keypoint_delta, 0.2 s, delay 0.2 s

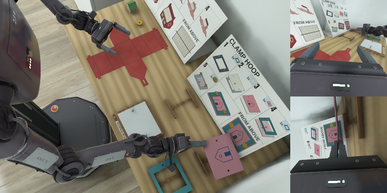R 260 1077 200, 98 18 10, -18 98 -2, 3. L -84 1021 638, 87 8 -48, -48 -3 -88, 110. Base. Camera 1134, 2 94 35, 100 -2 0

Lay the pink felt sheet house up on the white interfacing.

R487479496496503525498494524 L508485503492487499493510474
